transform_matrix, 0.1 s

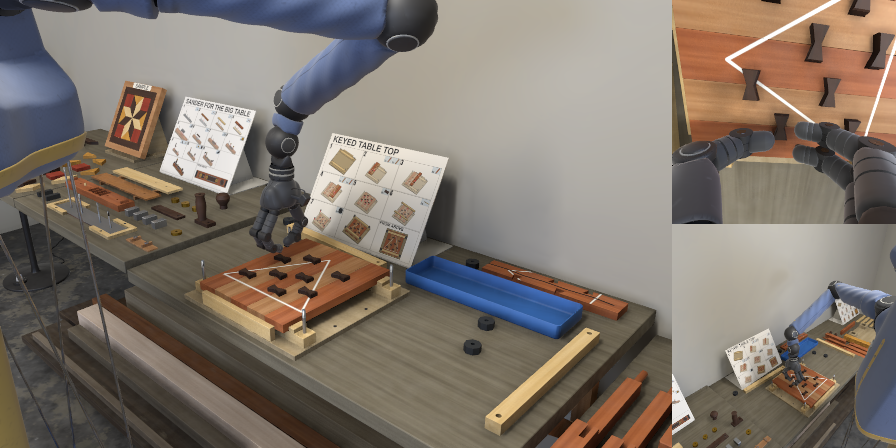R 525 -391 93, -4 5 -100, -92 39 6, 21, tips 0 -23 159, 15 21 160, -15 21 160. Base. Camera -776 -992 724, 88 31 -37, 32 -95 -2
matrix: -0.395 -0.918 -0.038 0.525 -0.918 0.393 0.051 -0.391 -0.032 0.055 -0.998 0.093; gripper: 0.021; thumb: 0.000 -0.023 0.159; index: 0.015 0.021 0.160; middle: -0.015 0.021 0.160
base: 0.000 0.000 0.000

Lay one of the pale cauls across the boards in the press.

matrix: -0.394 -0.919 -0.008 0.525 -0.919 0.394 0.016 -0.390 -0.012 0.014 -1.000 0.126; middle: -0.015 0.022 0.160
